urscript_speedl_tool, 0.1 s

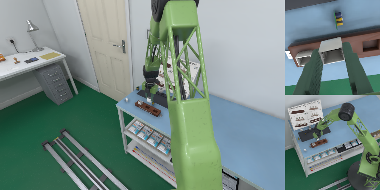R 53 652 753, 0 100 1, 85 0 -53, 32. Head -9 39. Camera 1525, 0 63 78, 100 0 0

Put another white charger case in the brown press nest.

speedl(in_tool([-0.074, 0.015, 0.085, 0.00, 0.04, 0.21]), a=5)
rq_move(201)
set_head([0.00, 0.00])
